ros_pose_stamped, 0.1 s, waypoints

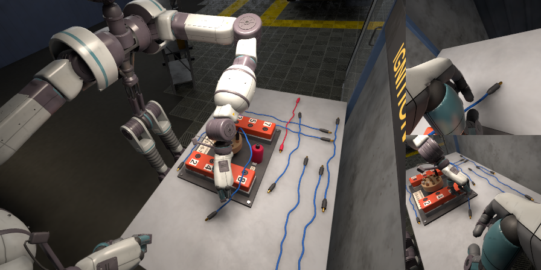R 464 -570 247, -49 34 -80, 74 64 -18, 6, tips 24 39 133, 26 77 135, 8 54 93. L 578 -251 79, -6 -3 -100, -60 80 1, 6, tips 24 -39 133, 26 -78 135, 8 -54 93. Base. Camera 799 -596 807, -43 57 -70, 87 48 -14
right_pose: {position: {x: 0.4644, y: -0.5697, z: 0.2471}, orientation: {x: -0.419, y: -0.852, z: -0.045, w: 0.310}}
right_gripper: {position: 0.0060}
right_thumb: {thumb_x: 0.0244, thumb_y: 0.0394, thumb_z: 0.1334}
right_index: {index_x: 0.0263, index_y: 0.0773, index_z: 0.1351}
right_middle: {middle_x: 0.0081, middle_y: 0.0544, middle_z: 0.0932}
left_pose: {position: {x: 0.5778, y: -0.2511, z: 0.0786}, orientation: {x: 0.313, y: -0.949, z: 0.006, w: 0.033}}
left_gripper: {position: 0.0064}
left_thumb: {thumb_x: 0.0242, thumb_y: -0.0391, thumb_z: 0.1333}
left_index: {index_x: 0.0264, index_y: -0.0778, index_z: 0.1353}
left_middle: {middle_x: 0.0085, middle_y: -0.0540, middle_z: 0.0926}
base: {forward: 0.0000, left: 0.0000, turn_left: 0.000}

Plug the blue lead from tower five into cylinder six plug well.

right_pose: {position: {x: 0.4651, y: -0.5704, z: 0.2466}, orientation: {x: -0.419, y: -0.852, z: -0.046, w: 0.309}}
right_gripper: {position: 0.0058}
right_thumb: {thumb_x: 0.0243, thumb_y: 0.0393, thumb_z: 0.1334}
right_index: {index_x: 0.0267, index_y: 0.0774, index_z: 0.1351}
right_middle: {middle_x: 0.0080, middle_y: 0.0544, middle_z: 0.0933}
left_pose: {position: {x: 0.5845, y: -0.2778, z: 0.0697}, orientation: {x: 0.386, y: -0.920, z: 0.026, w: 0.058}}
left_gripper: {position: 0.0071}
left_thumb: {thumb_x: 0.0236, thumb_y: -0.0394, thumb_z: 0.1336}
left_index: {index_x: 0.0263, index_y: -0.0779, index_z: 0.1354}
left_middle: {middle_x: 0.0084, middle_y: -0.0539, middle_z: 0.0928}
base: {forward: -0.0005, left: 0.0002, turn_left: 0.000}
